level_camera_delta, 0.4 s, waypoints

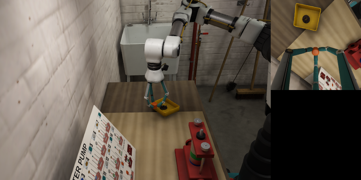R 60 641 824, 0 100 0, 27 0 -96, 22, tips 0 -19 199, 15 8 199, -14 8 200. Camera 788, -3 56 83, 100 5 0

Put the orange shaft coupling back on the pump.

R546432417500449500485t500507498i489494497m511494496
